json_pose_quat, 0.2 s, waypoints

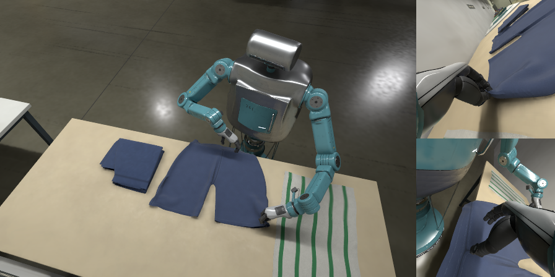R 290 -71 887, 0 0 -100, 5 100 0, 69, tips 15 5 125, 21 89 126, 4 89 125. L 566 247 864, 16 -19 -97, -61 75 -25, 0, tips 9 -44 122, 21 -51 124, 3 -57 125. Base. Camera 1009 187 1951, -53 -29 -80, -49 87 1
{"right": {"position": [0.290, -0.071, 0.887], "rotation": [0.002, -0.025, -1.000, 0.000], "gripper": 0.069, "thumb": [0.015, 0.005, 0.125], "index": [0.021, 0.089, 0.126], "middle": [0.004, 0.089, 0.125]}, "left": {"position": [0.566, 0.247, 0.864], "rotation": [0.041, -0.331, 0.935, -0.119], "gripper": 0.000, "thumb": [0.009, -0.044, 0.122], "index": [0.021, -0.051, 0.124], "middle": [0.003, -0.057, 0.125]}, "base": [0.000, 0.000, 0.000]}

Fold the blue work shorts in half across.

{"right": {"position": [0.289, -0.053, 0.886], "rotation": [0.002, 0.013, -1.000, 0.002], "gripper": 0.053, "thumb": [0.015, 0.013, 0.125], "index": [0.021, 0.079, 0.126], "middle": [0.004, 0.079, 0.125]}, "left": {"position": [0.567, 0.248, 0.864], "rotation": [0.041, -0.330, 0.936, -0.119], "thumb": [0.018, -0.069, 0.110], "index": [0.019, -0.034, 0.115], "middle": [0.004, -0.045, 0.119]}}
